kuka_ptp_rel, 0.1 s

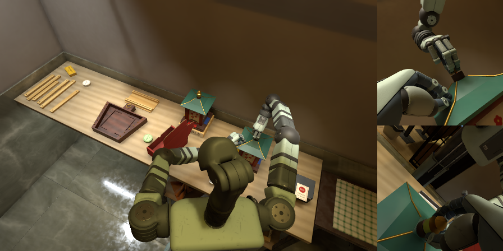R joints 106 24 13 38 -16 -104 -140, 534 -327 235, -2 3 -100, -80 60 3, 18, tips 12 24 104, 20 56 105, 5 53 104, -8 34 51. L joints 75 -4 60 64 -30 9 -71, 527 -258 190, 16 -78 -61, -54 44 -71, 0, tips 14 -38 104, 21 -44 105, 6 -41 106, -8 -35 51. Torso joints 827. Base. Camera -133 113 1204, 61 -6 -79, -6 -100 3

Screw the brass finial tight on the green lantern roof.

R: PTP_REL {A1 3.46, A2 3.04, A3 0.86, A4 6.29, A5 3.51, A6 7.05, A7 5.70}
R: GRIP(3.3)
L: PTP_REL {A1 0.02, A2 0.07, A3 0.00, A4 0.06, A5 -0.04, A6 -0.02, A7 0.00}
